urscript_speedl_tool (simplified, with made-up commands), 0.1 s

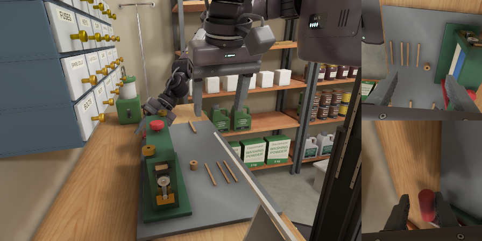R -148 294 612, -60 66 -44, 70 71 11, 36. L 64 125 365, -4 97 25, -99 0 -16, 70. Base. Camera 371, -2 38 93, 100 7 0

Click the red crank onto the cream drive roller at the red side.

right: speedl(in_tool([0.002, 0.004, 0.005, 0.00, 0.00, 0.00]), a=5)
right: rq_move(171)
left: speedl(in_tool([0.000, 0.000, 0.000, 0.00, 0.00, 0.00]), a=5)
left: rq_move(92)
set_base([0.000, 0.000, 0.00])
